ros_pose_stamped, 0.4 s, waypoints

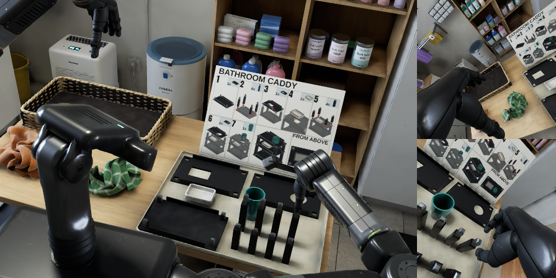R 503 -347 159, 0 0 -100, 100 -7 0, 21, tips 15 21 124, 15 72 125, 6 44 74, -10 40 66, -21 39 60. L 490 151 524, 0 0 -100, -100 0 0, 96, tips 15 12 123, 21 -106 124, 4 -106 125, -13 -107 122, -28 -104 102. Base. Camera -421 -273 996, 79 15 -59, 23 -97 6
right_pose: {position: {x: 0.5028, y: -0.3469, z: 0.1590}, orientation: {x: 0.730, y: 0.683, z: 0.000, w: 0.001}}
right_gripper: {position: 0.0212}
right_thumb: {thumb_x: 0.0152, thumb_y: 0.0215, thumb_z: 0.1244}
right_index: {index_x: 0.0155, index_y: 0.0718, index_z: 0.1254}
right_middle: {middle_x: 0.0062, middle_y: 0.0435, middle_z: 0.0741}
right_ring: {ring_x: -0.0096, ring_y: 0.0398, ring_z: 0.0662}
right_little: {little_x: -0.0211, little_y: 0.0391, little_z: 0.0595}
left_pose: {position: {x: 0.4896, y: 0.1513, z: 0.5243}, orientation: {x: -0.708, y: 0.707, z: -0.001, w: 0.001}}
left_gripper: {position: 0.0960}
left_thumb: {thumb_x: 0.0151, thumb_y: 0.0120, thumb_z: 0.1231}
left_index: {index_x: 0.0211, index_y: -0.1057, index_z: 0.1242}
left_middle: {middle_x: 0.0040, middle_y: -0.1062, middle_z: 0.1253}
left_ring: {ring_x: -0.0125, ring_y: -0.1069, ring_z: 0.1215}
left_little: {little_x: -0.0281, little_y: -0.1044, little_z: 0.1022}
base: {forward: 0.0000, left: 0.0000, turn_left: 0.000}

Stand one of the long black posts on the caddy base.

right_pose: {position: {x: 0.5032, y: -0.3468, z: 0.1008}, orientation: {x: 0.727, y: 0.687, z: 0.000, w: 0.000}}
right_thumb: {thumb_x: 0.0154, thumb_y: 0.0213, thumb_z: 0.1244}
right_index: {index_x: 0.0154, index_y: 0.0720, index_z: 0.1254}
right_middle: {middle_x: 0.0062, middle_y: 0.0434, middle_z: 0.0741}
right_ring: {ring_x: -0.0097, ring_y: 0.0398, ring_z: 0.0663}
right_little: {little_x: -0.0206, little_y: 0.0391, little_z: 0.0596}
left_pose: {position: {x: 0.4895, y: 0.1515, z: 0.5245}, orientation: {x: -0.708, y: 0.707, z: -0.001, w: 0.001}}
base: {forward: -0.0001, left: 0.0001, turn_left: 0.000}
